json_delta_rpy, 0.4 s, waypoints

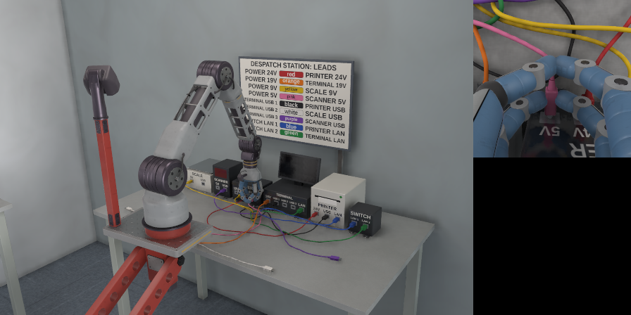R 765 -39 849, -5 0 -100, 0 100 0, 0, tips 19 -1 146, 18 9 146, -18 9 146, -18 -12 146. Base. Camera -838 -1025 1661, 80 52 -31, 54 -84 -4

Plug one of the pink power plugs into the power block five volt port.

{"arm": {"position": {"x": 11.5, "y": -0.4, "z": 0.9}, "rotation": {"roll": 0.1, "pitch": -0.7, "yaw": -0.5}, "thumb": {"thumb_x": -0.2, "thumb_y": 20.1, "thumb_z": -12.2}, "index": {"index_x": 0.0, "index_y": -30.7, "index_z": -18.7}, "middle": {"middle_x": 0.0, "middle_y": -32.1, "middle_z": -19.7}, "ring": {"ring_x": 0.0, "ring_y": 31.2, "ring_z": -17.4}}, "base": {"forward": -0.1, "left": -0.3, "turn_left": 0.0}}
